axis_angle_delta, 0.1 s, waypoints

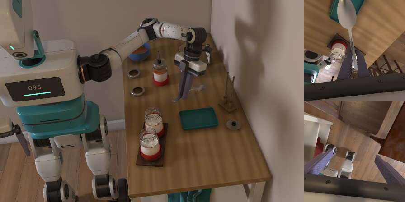R 373 -99 260, 0 0 -100, 20 -98 0, 128. L 137 565 239, 19 -24 -95, 80 60 0, 13. Base. Camera 1162 405 1163, -74 2 -67, 10 99 -8

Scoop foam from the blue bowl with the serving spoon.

right position: -0.3 0.1 0.1; rotation: 0.47 -0.60 0.64 0.6
left position: -0.3 0.1 0.0; rotation: 0.08 0.27 0.96 0.7; gripper: 0.0
base: 0.8 0.0 0.0
